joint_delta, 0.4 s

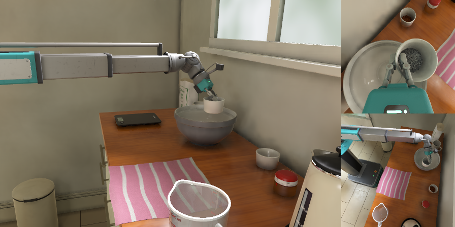R joints -8 201 201 -40 -70 -120, 1006 10 188, 42 -55 -72, -73 -68 9, 7. Torso joints 740. Camera 522 -933 446, 29 92 -28, 96 -29 2

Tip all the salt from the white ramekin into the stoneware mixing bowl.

R453517517546442559493
